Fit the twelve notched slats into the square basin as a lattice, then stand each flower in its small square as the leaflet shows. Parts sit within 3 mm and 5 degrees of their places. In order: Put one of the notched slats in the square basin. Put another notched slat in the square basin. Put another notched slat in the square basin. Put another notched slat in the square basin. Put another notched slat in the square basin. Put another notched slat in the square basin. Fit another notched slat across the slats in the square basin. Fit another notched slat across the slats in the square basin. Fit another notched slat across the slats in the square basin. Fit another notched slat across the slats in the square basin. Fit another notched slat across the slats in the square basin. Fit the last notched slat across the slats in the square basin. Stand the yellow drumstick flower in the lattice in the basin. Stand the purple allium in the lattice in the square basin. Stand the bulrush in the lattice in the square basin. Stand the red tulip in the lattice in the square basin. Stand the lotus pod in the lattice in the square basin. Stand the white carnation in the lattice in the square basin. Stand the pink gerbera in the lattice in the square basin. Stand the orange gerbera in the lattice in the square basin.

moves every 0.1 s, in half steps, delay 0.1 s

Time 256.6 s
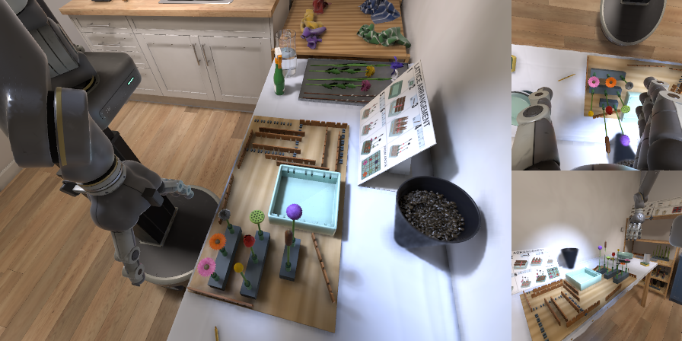C554 R437617301500600500520500598152t500408676i530590678m500590678r470590678e391483359

hold
B503500495
B509500484
B518499469
R502502497 B527499454
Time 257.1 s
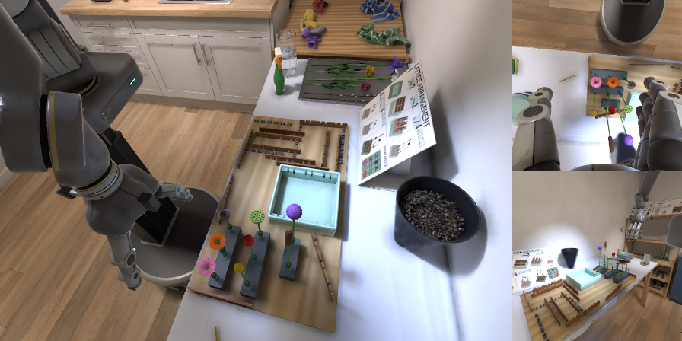C554 R436617297500600500523500597152t500408676i530590678m500590678r470590678e392483357

B533498444
R501500498 B537498435
B540498432
R498500499 B540498432
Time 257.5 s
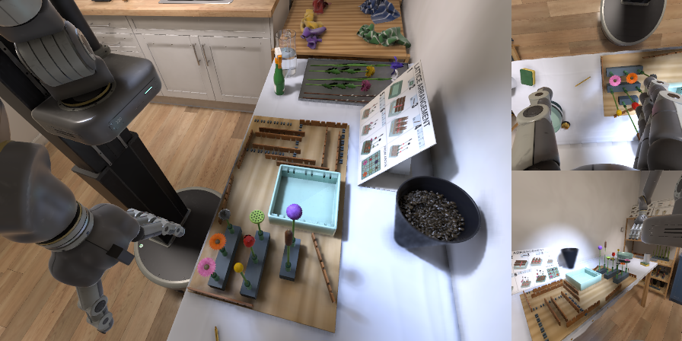C554 R431617279500600500541500591152t500408676i530590678m500590678r470590678e398483347

B538498435
B533498442
B526499454
B518499469
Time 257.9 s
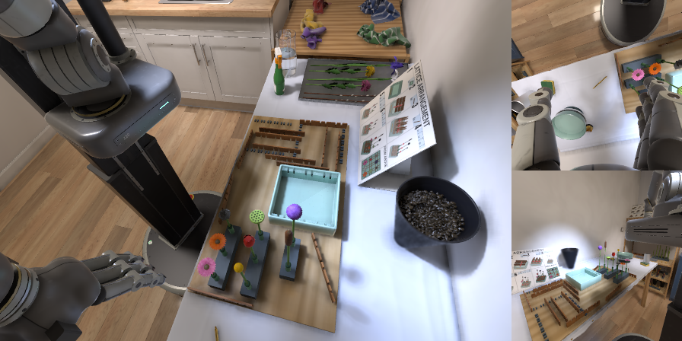C554 R422618261500600500557500582152t500408676i530590678m500590678r470590678e403483334

R501498503 B510499484
R502498504
hold
hold
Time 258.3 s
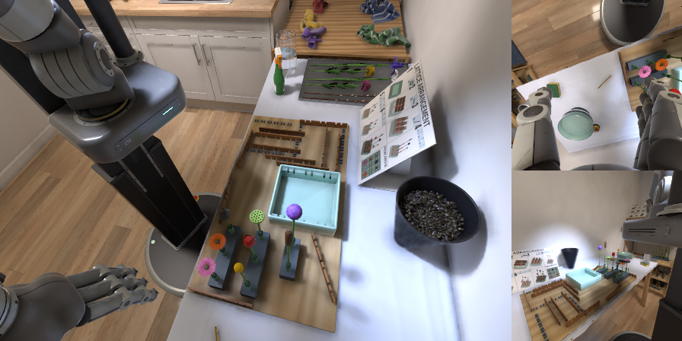C554 R421617257500600500561500580152t500408676i530590678m500590678r470590678e404483329

hold
R502502501t500501500i500499500m500499500r500499500
R509504512500502500500t500509500i500491500m500491500r500491500
R520508526501506498500t500512500i500488500m500488500r500488500
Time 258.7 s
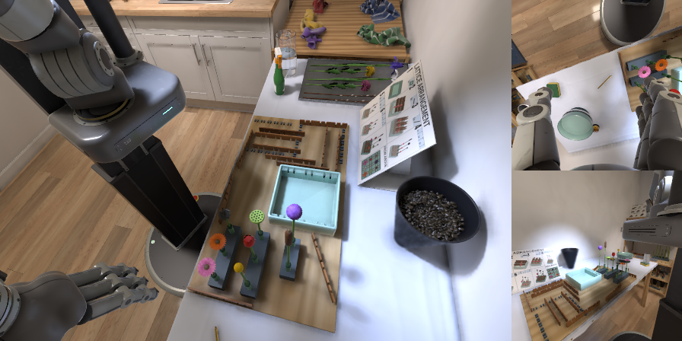C554 R421618259500600500561500579152t500410676i530588679m500588679r470588679e405482330

R534516544501508498500t500511500i500489500m500489500r500489500
R546524560501512498500t500509499i500490499m500490499r500490499
R555528572500514496500t500507499i500489499m500489499r500489499
R559530580500516496500t500507499i500489499m500489499r500489499
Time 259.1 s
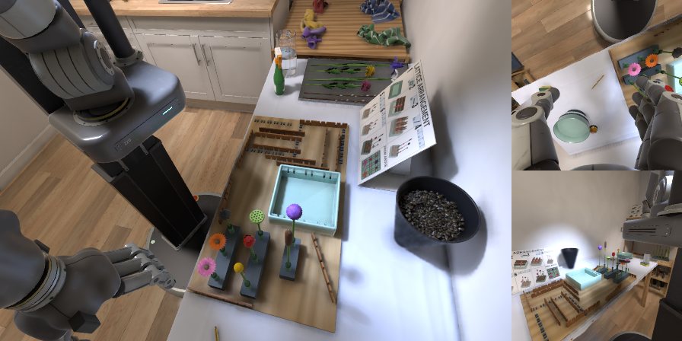C554 R429622269502600501567498574129t500422676i530574678m500574678r470574678e407481333

R560532583502516497500t500507500i500488500m500488500r500488500
R563532582502516497500t500507500i500487500m500487500r500487500
R564532580502516497500t500508500i500487500m500487500r500487500
R561530581501514494500t500509500i500487500m500487500r500487500
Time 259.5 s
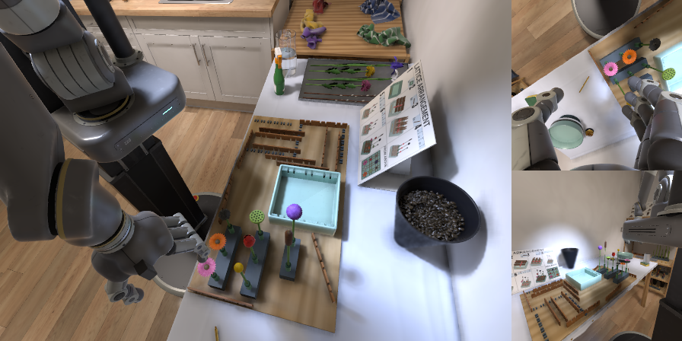C554 R445630289504600501577496564104t500430676i530558678m500558678r470558678e413480338

R560532583501514494500t500510499i500487500m500487500r500487500
R561532581503516495500t500510499i500488500m500488500r500488500
R561532581503516495500t500511500i500488500m500488500r500488500
R561530581502516497500t500511500i500488500m500488500r500488500
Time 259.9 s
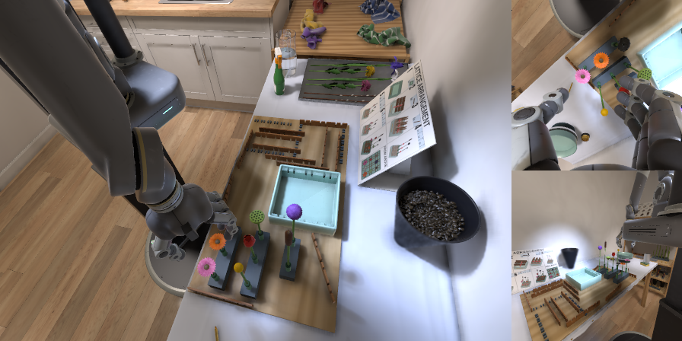C554 R457636305508600501583493555082t500439675i530545678m500545678r470545678e418481339

R561530581500516496500t500511500i500488500m500488500r500488500
R561532581501516494500t500512500i500488500m500488500r500488500
R561532581503516495500t500512500i500488500m500488500r500488500
R561530581503516495500t500512500i500488500m500488500r500488500
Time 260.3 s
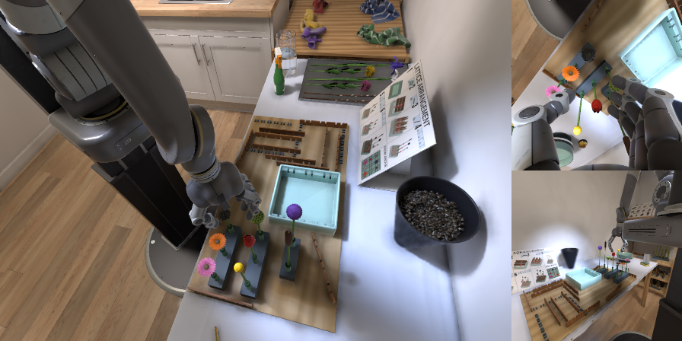C554 R473644325511599501590490543053t500453676i530529678m500529678r470529678e433484343

R563530582501514494500t500512500i500488500m500488500r500488500
R561532581500514496500t500512500i500494500m500494500r500494500
R561532581502516497500t500512500i500495500m500495500r500495500
R562530579503516495500t500512500i500497500m500497500r500497500
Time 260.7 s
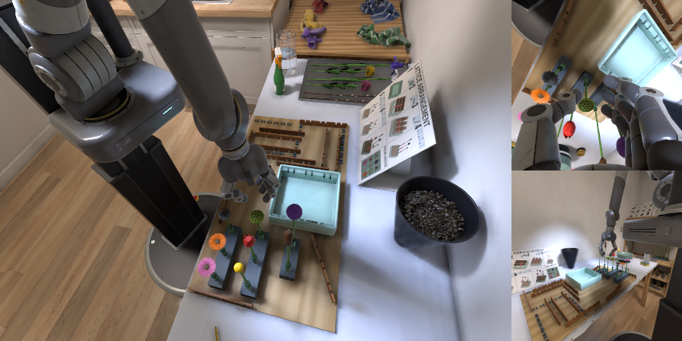C554 R485651341513599500594488533032t500464676i530520678m500520678r470520678e444488350

R561530581501516494500t500512500i500497500m500497500r500497500
R563532582501516494500t500512500
R560532583500516496500t500501500i500498500m500498500r500498500
R561530581502516497500t500503498i500497499m500497499r500497499
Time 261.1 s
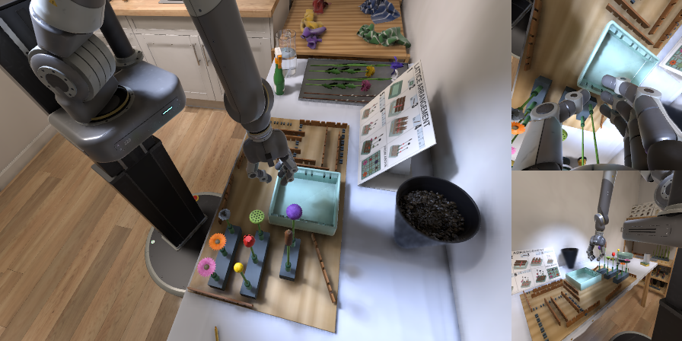C554 R499658359516599499597484520016t500477676i530517678m500517678r470517678e457494362

R561530581501514494500t500501500i500500501m500500501r500500501
R561530581501514494500t500505499i500499500m500499500r500499500
R561530581501516494500t500508498i500498499m500498499r500498499
R561532581500516496500t500501501i500501500m500501500r500501500
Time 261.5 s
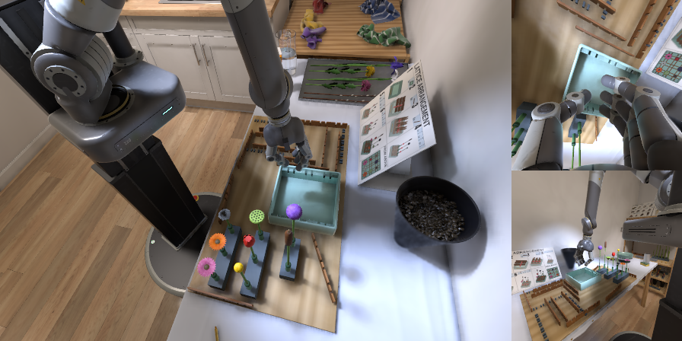C554 R513665377519598498598481508013t500479675i530516678m500516678r470516678e467502379

R561532581502516497500t500499501i500500499m500500499r500500499
R563530582501516494500t500501500i500499500m500499500r500499500e510550599
R561530581501516494500t500500501i500501501m500501501r500501501
R560530583500516496500i500501501m500501501r500501501
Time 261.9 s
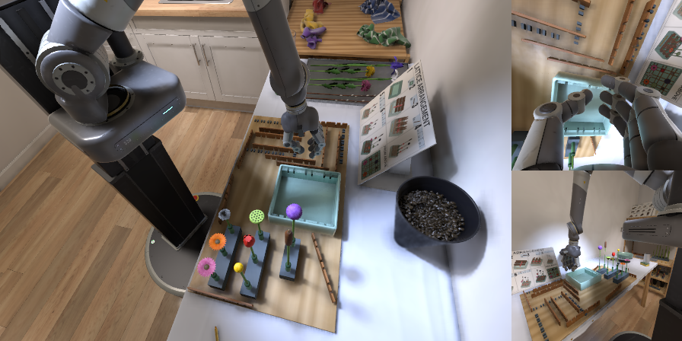C554 R527672395521598497598479495010t500481675i530515677m500515677r470515677e471513400

R561532581500516496500
R561532581501514494500
R560534578501516494500
R556540573501516494500
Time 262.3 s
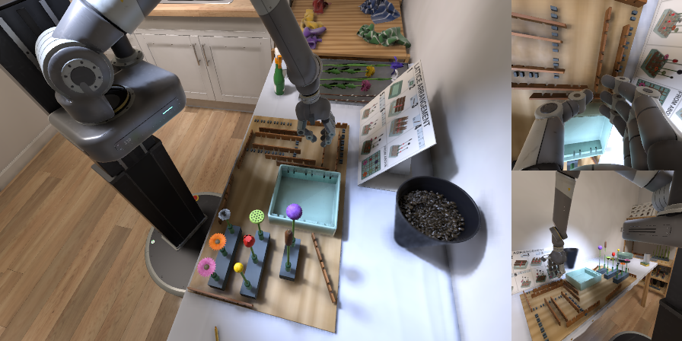C554 R542680415523597494595476481011t500481676i530516678m500516678r470516678e469533427

R542554558500510496500
R530564536500506496500
R514552515
R505534503
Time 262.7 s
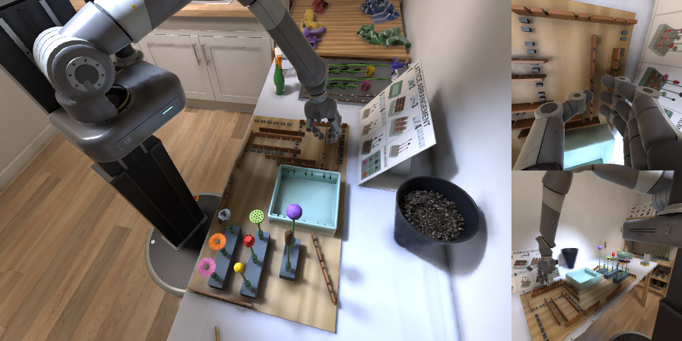C554 R549692425525597493594474476011t500481676i530516678m500516678r470516678e468547435

R501516498
R499506497
hold
R498500499
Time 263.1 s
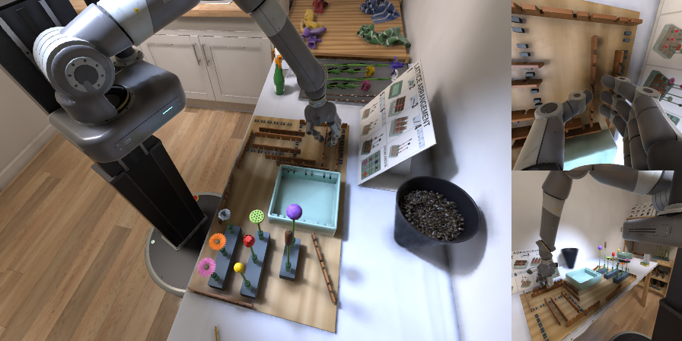C554 R549695425525596493593474476011t500481676i530516678m500516678r470516678e470551434

hold
hold
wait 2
R499510497502502501500
R498520496
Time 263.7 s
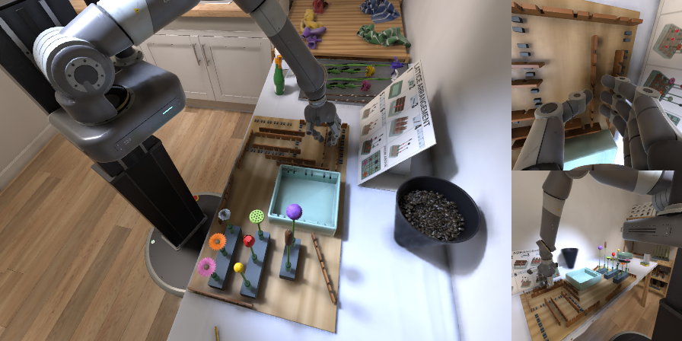C554 R549695425526596493593474476011t500481676i530516678m500516678r470516678e470551434

R496522495
R497520498
R497518501
R497514501
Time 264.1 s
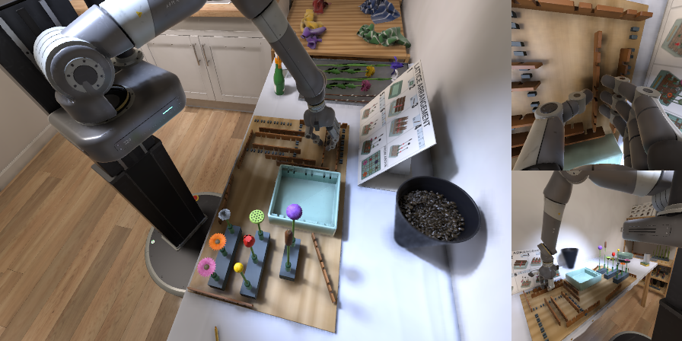C554 R548700424525597494593474475011t500481676i530516678m500516678r470516678e471554433

R497508501
hold
hold
R498500499
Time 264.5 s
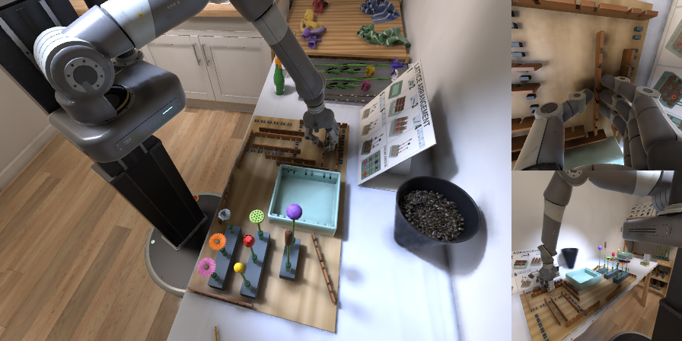C554 R548701424525597494593474475011t500481676i530516678m500516678r470516678e472555433

Rt500505500i500495500m500495500r500495500
hold
Rt500505500i500494500m500494500r500494500
Rt500506500i500494500m500494500r500494500
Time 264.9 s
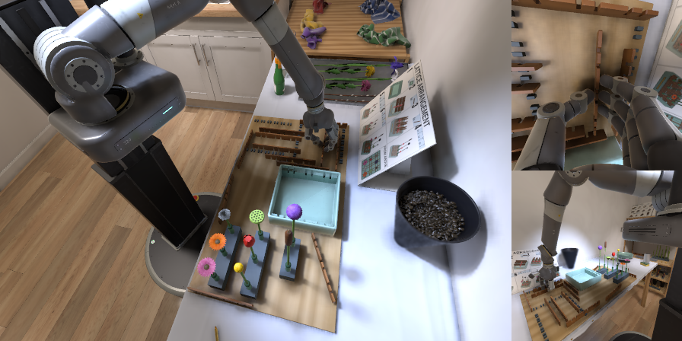C554 R548701424525597494593474475004t500485676i530512678m500512678r470512678e472555433

R500498500t500501499i500499499m500499499r500499499
R500486500t500505498i500498499m500498499r500498499e493494508
R498474499t500508496i500497498m500497498r500497498
R496458502t500510495i500496498m500496498r500496498
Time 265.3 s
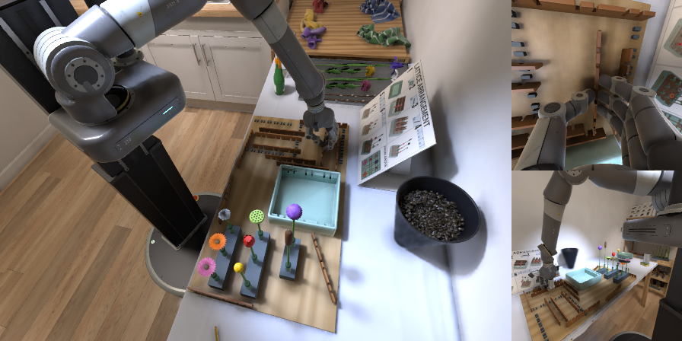C554 R548699424525597494593474475002t500486676i530511678m500511678r470511678e471555434

R496450500t500509496m500495498r500495498
R496458500499500502500t500509496i500495498
R496472500m500495498r500495498
R498484503
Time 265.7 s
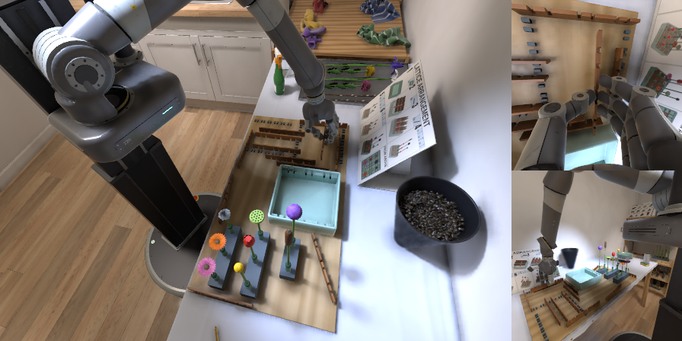C554 R547690424525597494593474475000t500487675i530511678m500511678r470511678e468546435

hold
hold
hold
R501498498
hold
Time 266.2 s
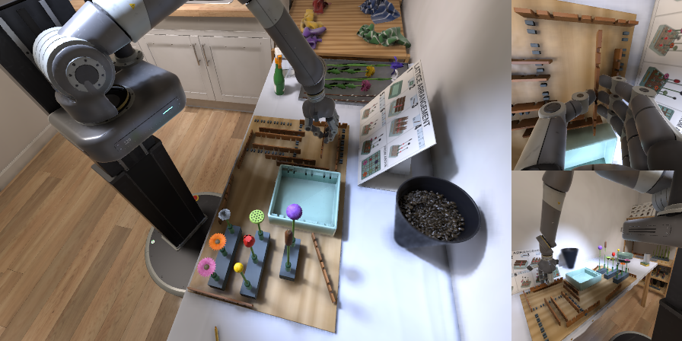C554 R547689425524597493593475475000t500487675i530511678m500511678r470511678e468546435

R499498497
R499498497
R501498498
hold
hold
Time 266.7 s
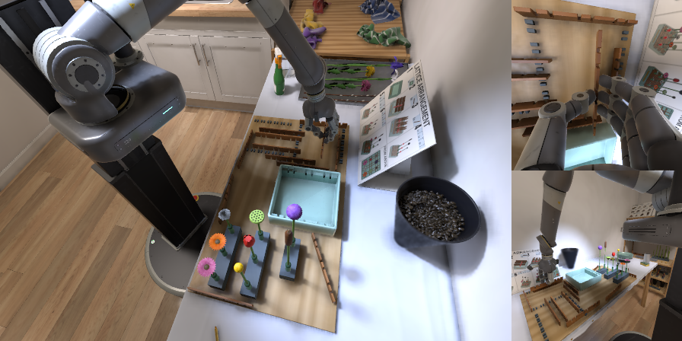C554 R547689424525597493593475475000t500487675i530511678m500511678r470511678e468545435

R497492489
R497482475
R498470457501500503500
R494462443501500505500
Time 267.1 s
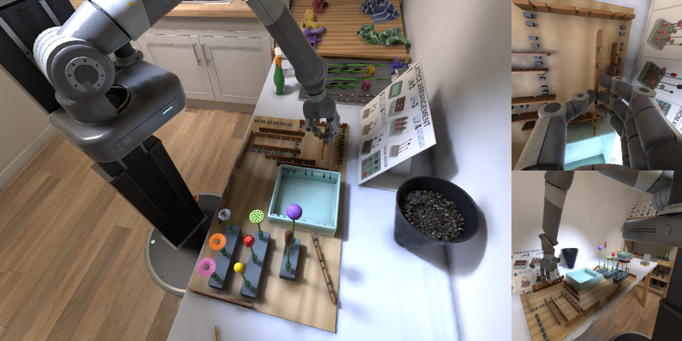C554 R547686420524597493594475475000t500487675i530511678m500511678r470511678e468543433

R494456429501500505500
R492456416501500505500
R492462409503500507500
R493468407503500507500
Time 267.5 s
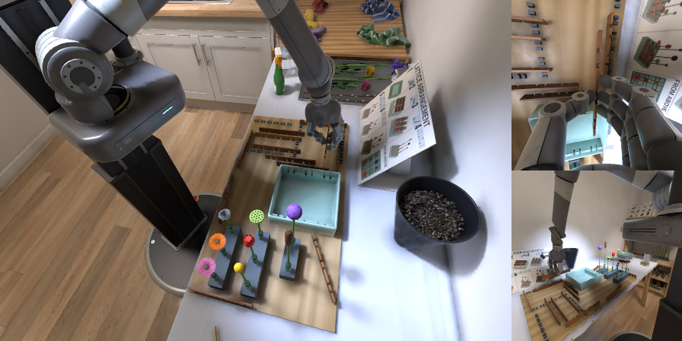C554 R545677404521598494594478475000t500487675i530511678m500510678r470511678e472532422

R494476405501500505500e518474439
R492484404500498507500
R490494403502498508500
R493504403503500507500
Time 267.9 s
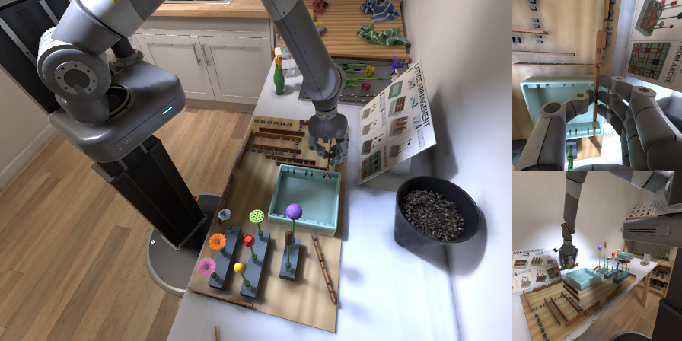C554 R543672383516599496596483476000t500487675i530511678m500510678r470511678e476525407

R493516403501500505500
R492526409501500505500
R492536428501500505500
R495542446
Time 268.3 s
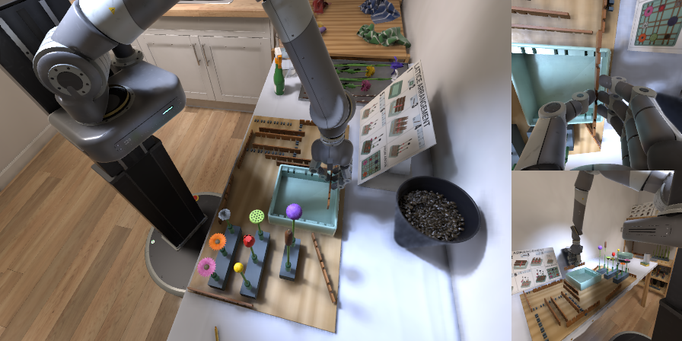C554 R541677362512599498596488476000t500487675i530511678m500510678r470511678e482526390

R499538471
R499526490
R499514497
R500506500
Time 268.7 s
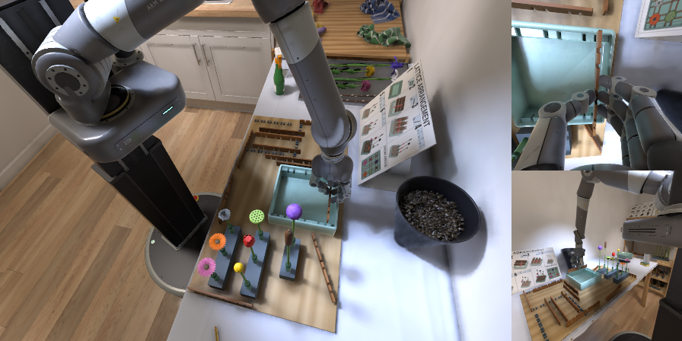C554 R541684357511599498596489476000t500487675i530511678m500510678r470511678e486532384

hold
hold
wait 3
R499500502
hold
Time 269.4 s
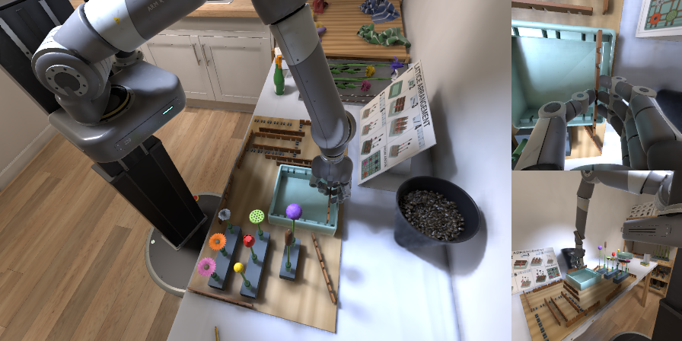C554 R541684357511599498596489476000t500487675i530511678m500510678r470511678e486533383

hold
R498500499
hold
R500502500
R500508500
R498516499502502501500e505516503
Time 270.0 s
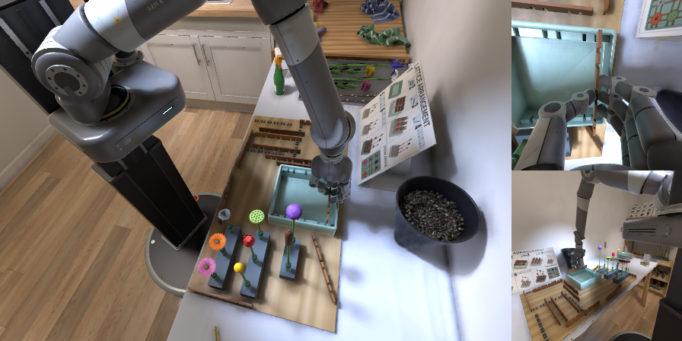C554 R541685357511599498596489476000t500487675i530511678m500510678r470511678e486533383

R498522499e508520502
R500524500e508518495
R500522500
R500518500
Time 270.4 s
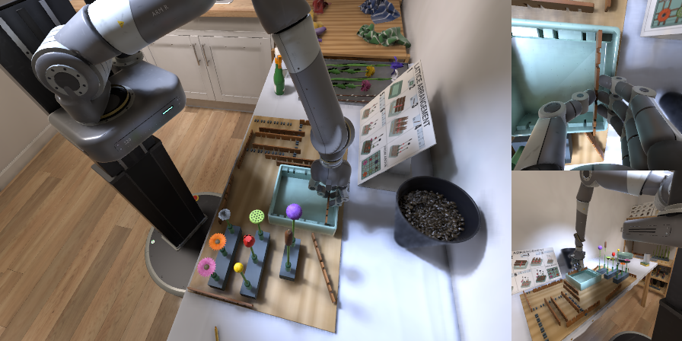C554 R541690357511599498596489475000t500487675i530511678m500510678r470511678e488537383

R500510500
R498504499
hold
hold
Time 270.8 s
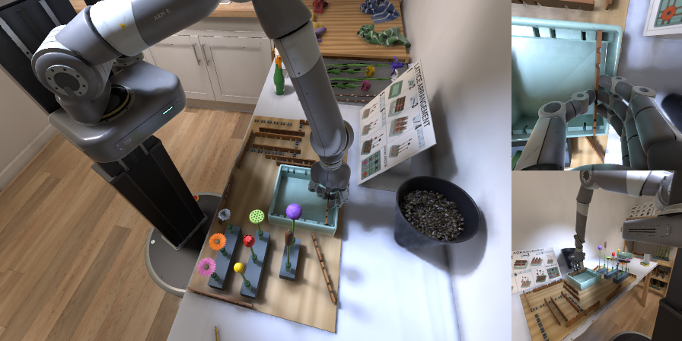C554 R541692357511599498596489475000t500487675i530510678m500510678r470511678e488539383

R500500500
hold
Rt500506498i500496499m500496499r500496499
Rt500502499i500499499m500499499r500499499
Rt500499500i500501500m500501500r500501500
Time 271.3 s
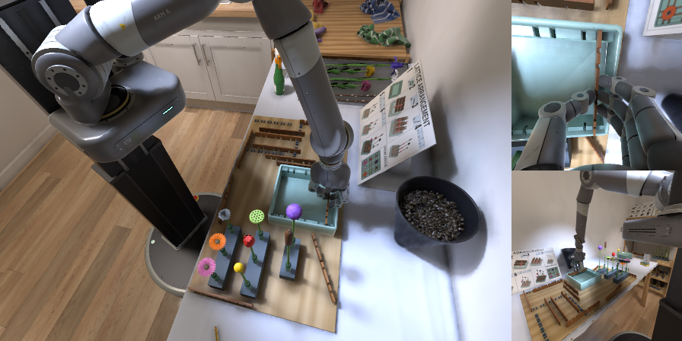C554 R541692357511599498596489475001t500487676i530511678m500511678r470511678e488539383

Rt500498500i500502500m500502500r500502500
Rt500497500i500503500m500503500r500503500
Rt500497500i500504500m500504500r500504500
Ri500503500m500503500r500503500
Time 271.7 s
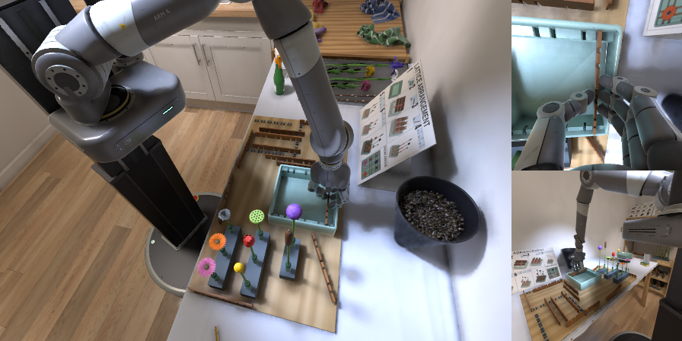C554 R541692357511599498596489475005t500484676i530513678m500513678r470513678e488539383

Ri500503500m500503500r500503500
R500498500
R500484500
R501468505r500502500
R510456527499500497500t500499500r500501500
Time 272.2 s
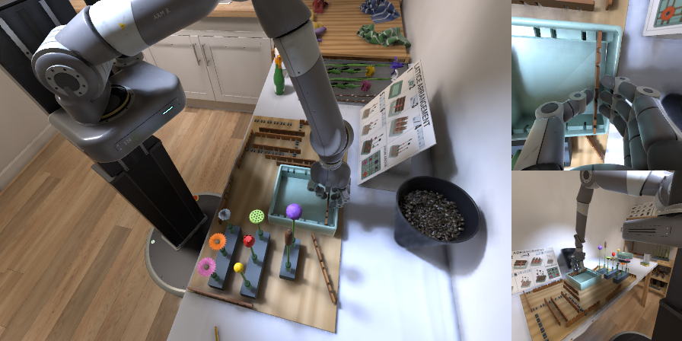C554 R541691357511599498596489475010t500482676i530516678m500516678r470516678e488537383

R518454552498500496500
R526472581498500496500
R532494598497500493500
R535504605497500493500
